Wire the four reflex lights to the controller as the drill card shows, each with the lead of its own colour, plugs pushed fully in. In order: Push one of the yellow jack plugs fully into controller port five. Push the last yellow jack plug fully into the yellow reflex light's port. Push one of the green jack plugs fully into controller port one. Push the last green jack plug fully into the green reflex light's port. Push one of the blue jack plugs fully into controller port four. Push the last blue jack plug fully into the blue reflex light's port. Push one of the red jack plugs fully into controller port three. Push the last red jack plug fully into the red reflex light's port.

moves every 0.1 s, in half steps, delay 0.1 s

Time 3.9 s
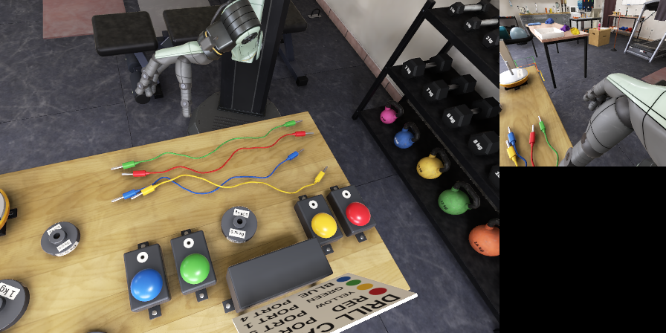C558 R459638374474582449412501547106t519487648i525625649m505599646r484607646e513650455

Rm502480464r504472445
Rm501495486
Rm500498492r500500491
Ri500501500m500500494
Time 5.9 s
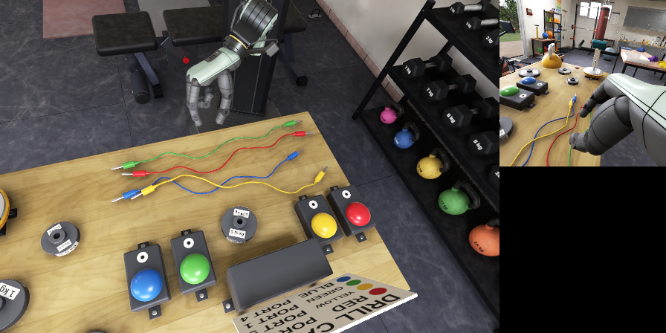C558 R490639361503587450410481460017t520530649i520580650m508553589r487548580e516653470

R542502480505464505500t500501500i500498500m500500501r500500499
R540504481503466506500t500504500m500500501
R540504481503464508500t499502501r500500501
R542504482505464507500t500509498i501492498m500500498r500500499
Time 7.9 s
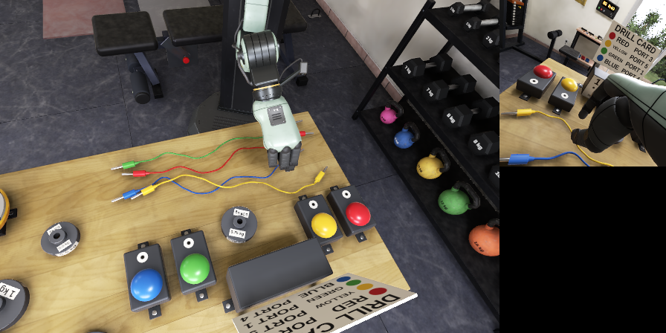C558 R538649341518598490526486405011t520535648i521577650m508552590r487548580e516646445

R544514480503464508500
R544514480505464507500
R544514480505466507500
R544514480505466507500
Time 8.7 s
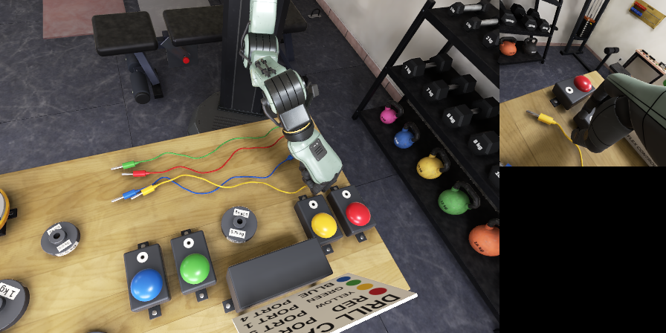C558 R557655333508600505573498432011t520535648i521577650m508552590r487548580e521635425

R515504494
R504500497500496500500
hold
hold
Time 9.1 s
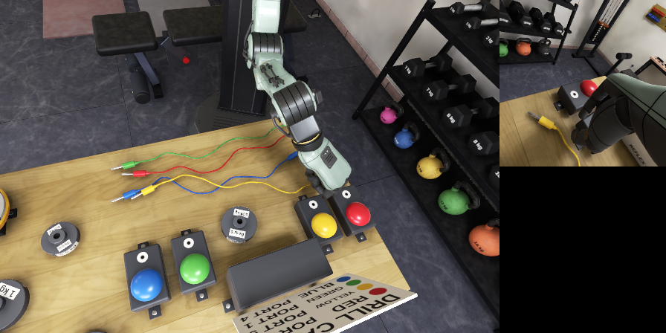C558 R561657332505600507580500440011t520535648i521577650m508552590r487548580e523632421

hold
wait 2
R500500498
hold
hold
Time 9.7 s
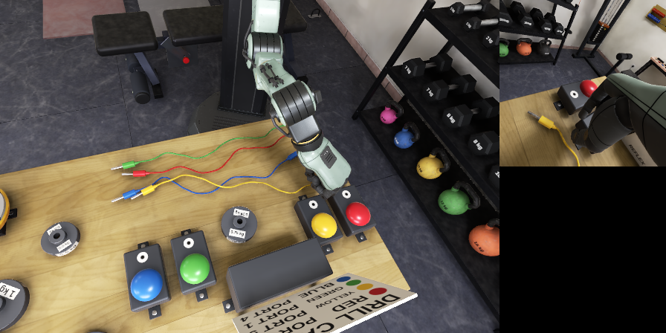C558 R560656332505600507580500440011t520535648i521577650m508552590r487548580e523632421

R501502504
R508512517504500497500
R518524532509500493500
R524530541511500490500
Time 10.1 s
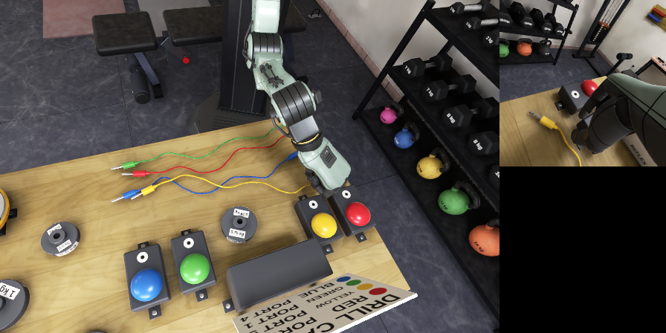C558 R561658333506599508580500440011t520535648i521577650m508552590r487548580e523632422

R524532541511500492500
R516532530509500495500
R508532517t500501500i500499500
R503530506502500498500t500505500i500496500
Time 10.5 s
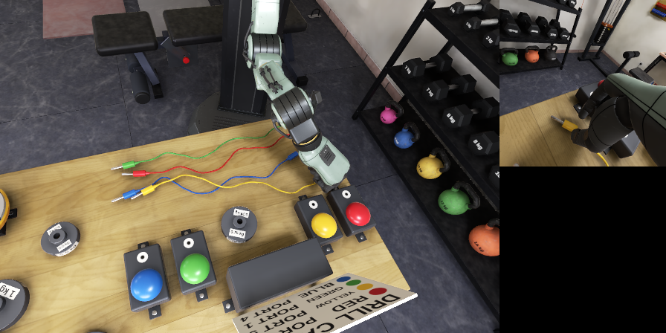C558 R566665342512598516580500440011t520535648i521577650m508552590r487548580e523637428

R500528502
R498516500i500496500
R500510500t499504500i500496500
Ri500496500
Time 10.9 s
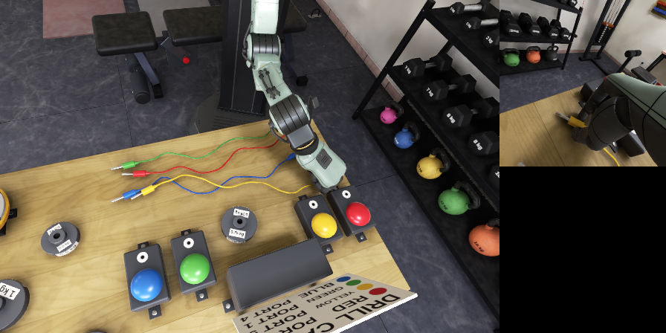C558 R566669343513598517580500440005t520538648i521573650m508552590r487548580e523637429

Rt499504500i500496500
Rt499506500i500496500
Ri500499500
Rt499504499i500498499
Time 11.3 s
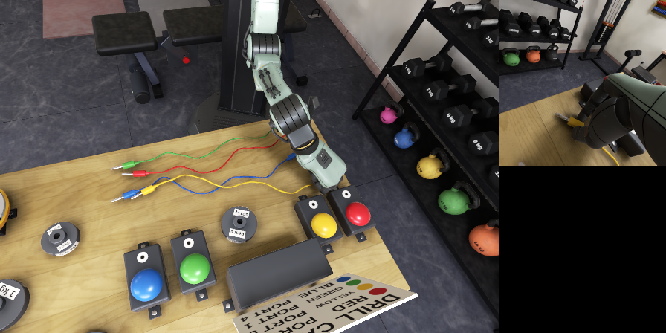C558 R566669343512598517580500440003t520539649i521570650m508552590r487548580e523637429

Rt500508497i501493498m500500498r500501498
R502508500500502500500t500512496i502489497m500499496r500500496
R500490498502508500500t500513496i502490497
R498466498504516497500t501514496i502489496m500500496r500500496
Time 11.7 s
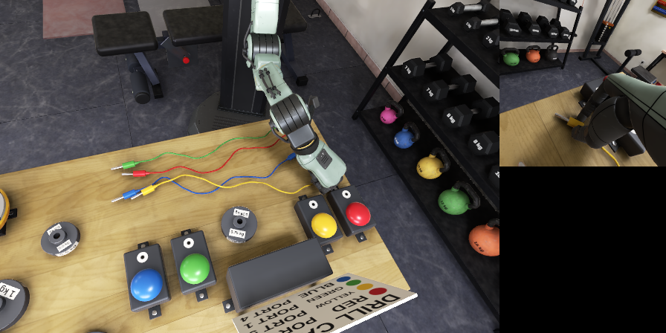C558 R566669343512598517579501439001t520540649i522568650m508552588r487549578e523638429

R496452497504520497500t501511497i501491497m500500496r500500497
R489452495504524499500t502510497i501492497m500500496r500500497
R481460490504528499500t501511497i501491497m500500496r500500497
R472472484506530499500t502512497i502489497m500500496r500501497
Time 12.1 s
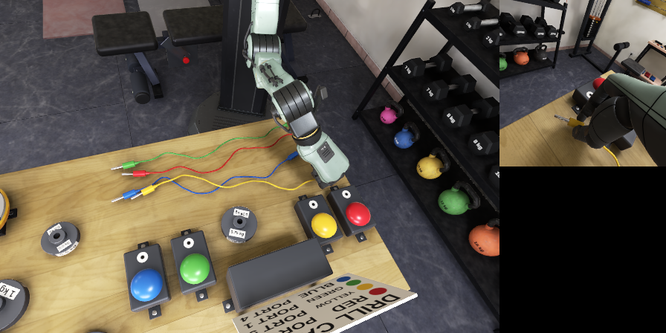C558 R565659341516597517567502426000t519541649i522568650m508552582r487548573e523637429

R463484479508534501500i502488496m500500496r500501497
R456492474508536501500t501509498i501492498m500500497r500501497
R452498472508536499500t501506498i500495498m500501498r500501498
R450498474506538499500m500501500
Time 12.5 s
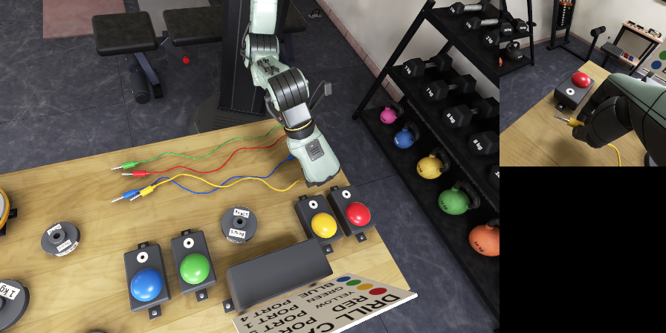C558 R556656336521596518545507411000t519541649i522568650m508552578r487550569e520637428

R450498474506538501500t502506498m500501501r500501501
R452498474508536501500i501494498
R454498472508536499500m500500501
R452498472506538499500m500500501
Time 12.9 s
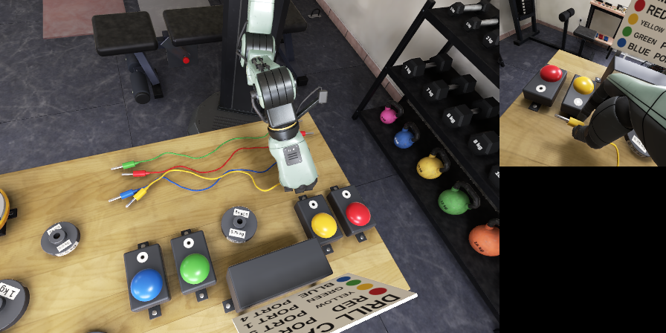C558 R546655330527595517518513402001t520540649i522569650m508553578r487551570e518636426

R452498474506538501500
R452496474506536501500
R452496474506536501500t501507498i501493498
R452498474508538501500t501506499i501494499
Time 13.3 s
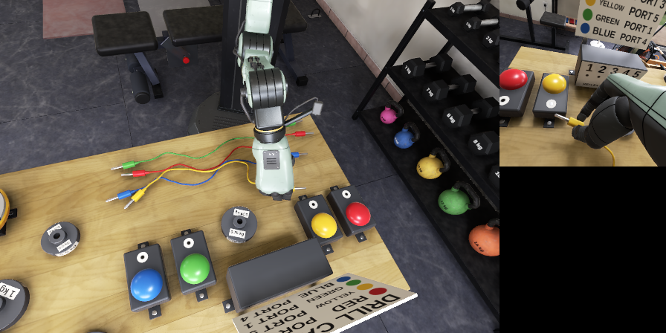C558 R536655325531594514493517402001t520540649i522569650m508553579r487551570e516634425

R452498474508538501500t501507498i501493498
R454498474506536501500t501509498i501492497m500500499r500500499
R454496474506536501500t501510498i501491497m500500498
R452498476508538499500t502511497i502490497r499501498
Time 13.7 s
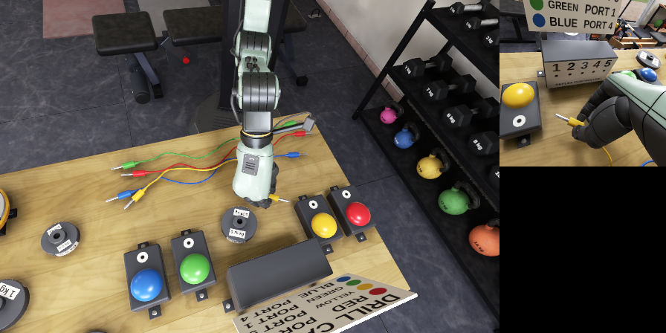C558 R526654319535593510465523409001t520540649i522568650m508553579r487551570e515631420

R452498474506538499500t502510497i502491497m500501498
R452498474506536501500t501508498i501492498
R454496474508538501500t501509498i501491497r500500499
R454496474508538501500t501510497i501490496m500500499
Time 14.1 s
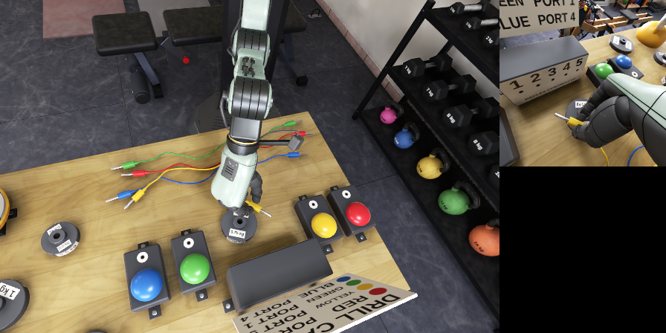C558 R515654313538592505441528424001t520541649i522569650m508554577r486552568e513626415

R452496474506536501500t502512497i502489496
R452498474506536501500t502513496i502489496
R458498473506536501500
R468500472506532501500
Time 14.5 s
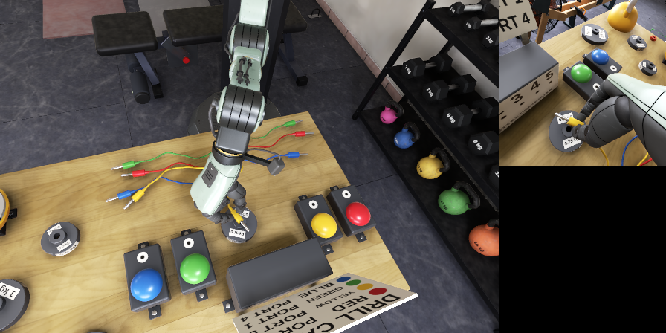C558 R504653307539592499422532446001t520541649i522568650m508554576r486552567e510619408

R484504470506526501500
R498508468504520499500
R510510468502514500500
R514510470502512502500
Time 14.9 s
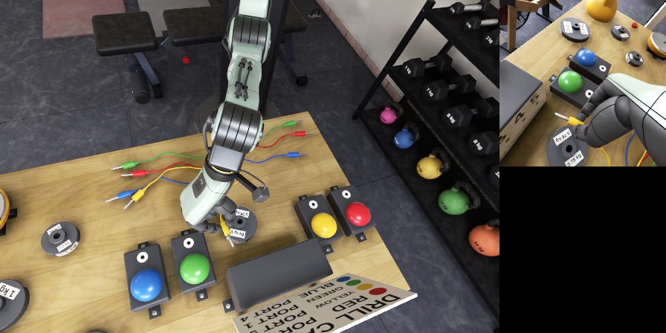C558 R500655299539592495413535467001t520541649i522568650m508554576r486552567e510607399

R510506481
hold
Rt501510497i501490497
Rt501506498i500494498
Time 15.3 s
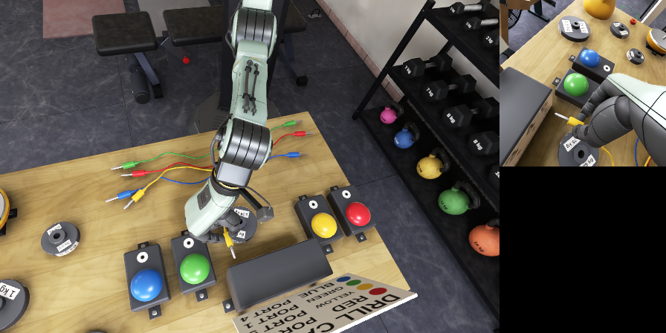C558 R502656295538592494411535470001t520541649i522568650m508554576r486552567e511603397

Rt501505499m500499502r500500501
Rr500499502
R502498500497500504500i501494499m500499503r500499503
R504498499495500511500t501507498
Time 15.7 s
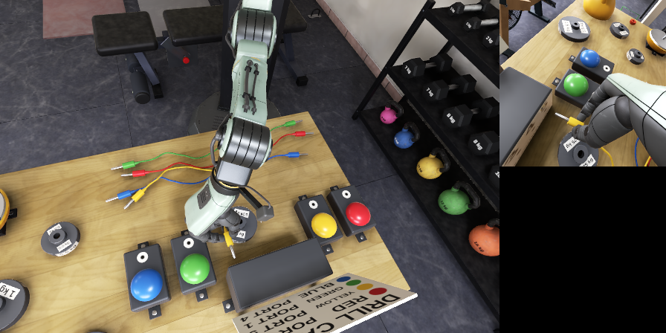C558 R502656295537593494411534470002t520540649i522568650m508553577r486551569e512604398

R508498497494500515500
R510498497492500517500
R508500497492500517500
R508500497492500517500
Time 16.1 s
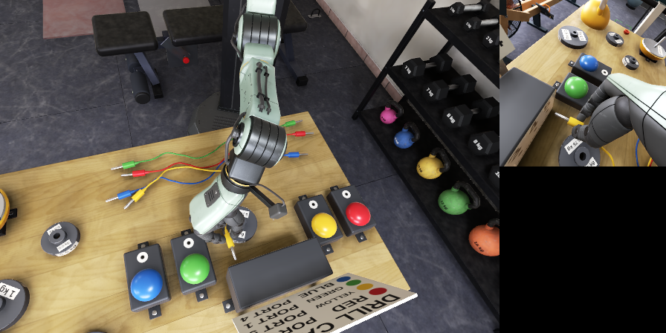C558 R503655294526596489408522469001t521541649i522569651m508553579r486551570e516608400

R508500497492502517500
R508498497492502517500
R508498497494500517500
R508500497494500517500
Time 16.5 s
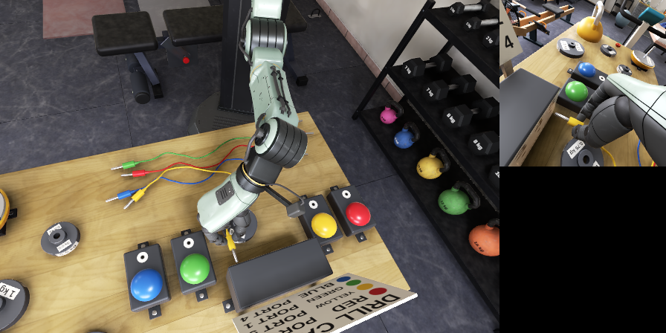C558 R504655294515598484406509468001t521541649i522569651m508553579r486551570e520610402

R508500497492500517500
R508500497492500517500
R509500495494500513500
R507500489497500506500
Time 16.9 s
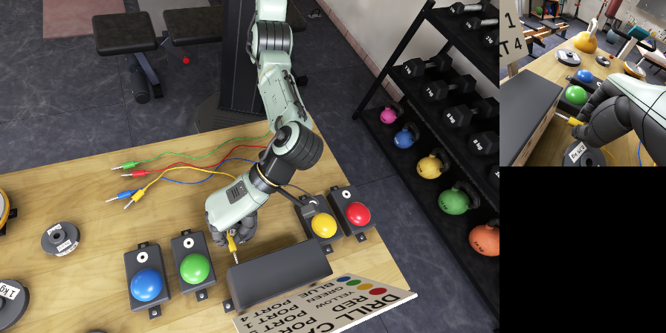C558 R505655293502598479405495468001t521541649i522569651m508553579r486551570e524613404

R506500485
R506500483
R506500483
R506500485
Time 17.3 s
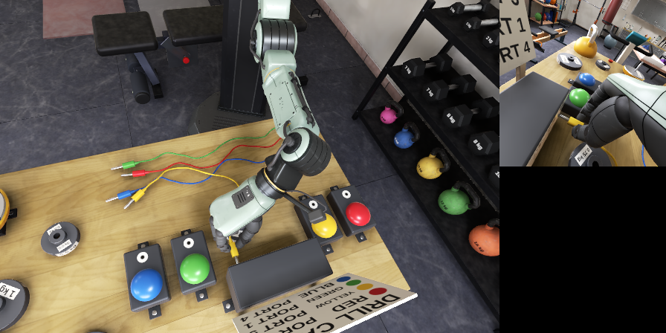C558 R507655289499597478405492468001t521541649i522569651m508553579r486551570e526608401

R506498487
Rt501505499i501493498m500500501
hold
Rt501506498i501492497
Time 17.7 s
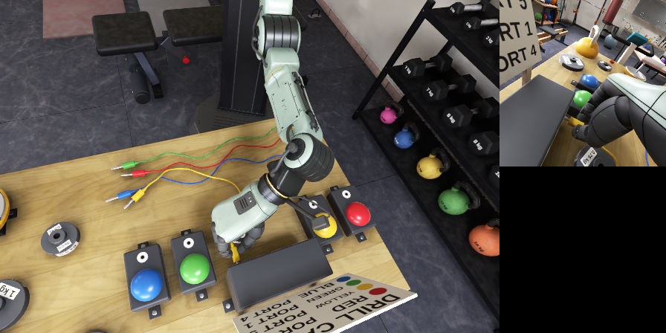C558 R507655287499597478405492468001t520541649i521569651m508553579r486551570e526606399

Rt501508498i501491497m500501499r500500499
R500500498498500500500t501504499i501496499m500500499
R500500500496500501500t500500501i500501500m500499500r500500501
R500502502490498497500t500499500m500499501r500500501
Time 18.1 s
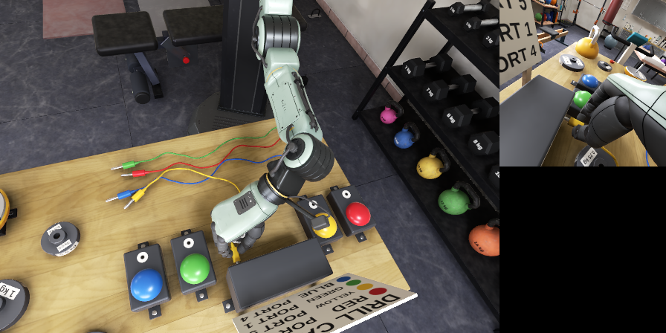C558 R507655287499597477405492468002t520540649i521569651m508554579r486551570e526606399

R499506506479496493500i500501500
R495510511470496490500t501499499i500501500
R496512513468496488500t500498500
R495512511468496490500t499506500i500498500m500500510r501498509
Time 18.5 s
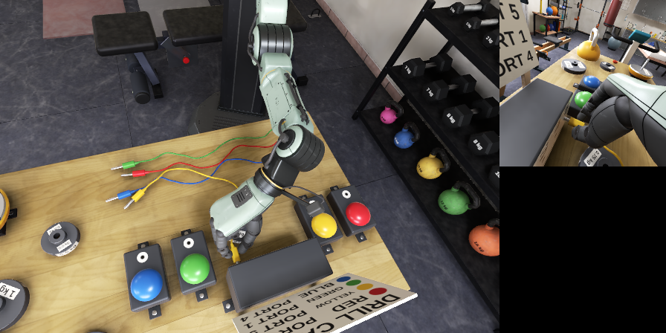C558 R507656288504593463406492468003t520539649i521571651m508553580r486551571e524618407

R495510509468496490500t499506500i500497499
R497506506477496491500t499507499
R499504504489498495500t500507498i501490497m500500501
Rt502518493i504478492m500500497r500500497
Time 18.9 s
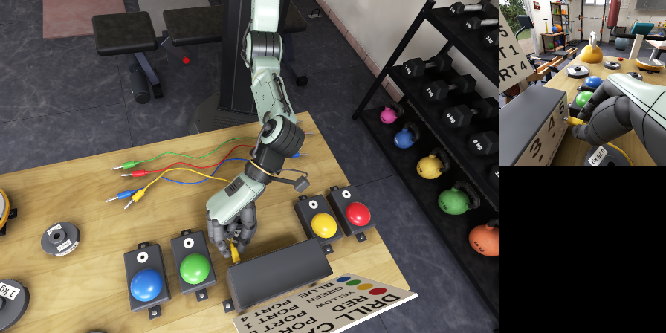C558 R507657289513582444406492466001t520542649i521571651m508552589r487549579e521629419

R500500500t503528488i506468486m500499496
Rt503531487i506467485m500500496r500500496
R504498497m500500496r500500497
R505496493m500500496r500500497
